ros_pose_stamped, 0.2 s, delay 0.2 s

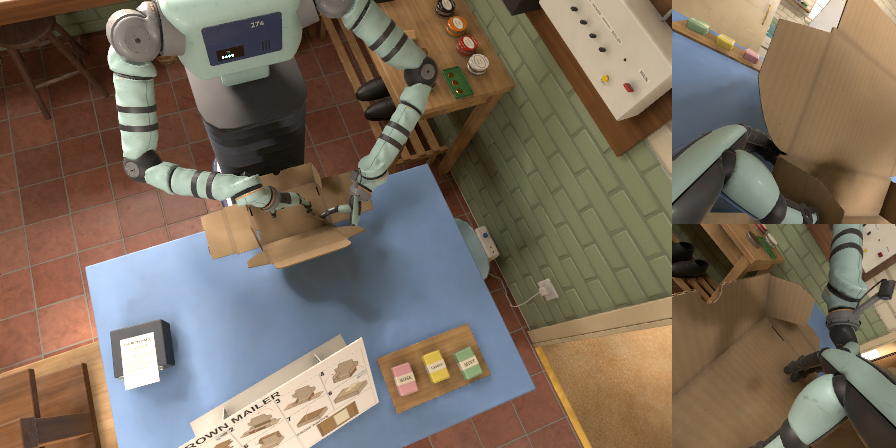R 418 -2 873, 11 0 -99, 9 100 2, 81, tips 13 -8 102, 18 89 104, 3 90 105. L 507 81 900, -1 -95 -31, -96 -8 26, 55, tips 13 -5 105, 17 -72 105, 4 -73 105. Base. Camera 869 -131 2031, -30 19 -93, 35 93 8
right_pose: {position: {x: 0.4184, y: -0.0016, z: 0.8729}, orientation: {x: 0.045, y: 0.997, z: 0.005, w: 0.057}}
right_gripper: {position: 0.0806}
right_thumb: {thumb_x: 0.0130, thumb_y: -0.0078, thumb_z: 0.1025}
right_index: {index_x: 0.0181, index_y: 0.0894, index_z: 0.1039}
right_middle: {middle_x: 0.0034, middle_y: 0.0897, middle_z: 0.1051}
left_pose: {position: {x: 0.5067, y: 0.0806, z: 0.8997}, orientation: {x: 0.643, y: -0.490, z: 0.353, w: 0.470}}
left_gripper: {position: 0.0546}
left_thumb: {thumb_x: 0.0130, thumb_y: -0.0052, thumb_z: 0.1047}
left_index: {index_x: 0.0175, index_y: -0.0715, index_z: 0.1053}
left_middle: {middle_x: 0.0039, middle_y: -0.0733, middle_z: 0.1053}
base: {forward: 0.0000, left: 0.0000, turn_left: 0.000}

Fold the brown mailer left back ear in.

right_pose: {position: {x: 0.4191, y: -0.0036, z: 0.8642}, orientation: {x: 0.046, y: 0.997, z: -0.007, w: 0.054}}
right_thumb: {thumb_x: 0.0131, thumb_y: -0.0062, thumb_z: 0.1027}
right_index: {index_x: 0.0182, index_y: 0.0894, index_z: 0.1039}
right_middle: {middle_x: 0.0036, middle_y: 0.0859, middle_z: 0.1069}
left_pose: {position: {x: 0.5089, y: 0.0718, z: 0.8946}, orientation: {x: 0.644, y: -0.490, z: 0.353, w: 0.470}}
left_gripper: {position: 0.0485}
left_thumb: {thumb_x: 0.0127, thumb_y: -0.0060, thumb_z: 0.1047}
left_index: {index_x: 0.0174, index_y: -0.0680, index_z: 0.1055}
left_middle: {middle_x: 0.0039, middle_y: -0.0667, middle_z: 0.1054}
base: {forward: 0.0000, left: 0.0001, turn_left: 0.000}
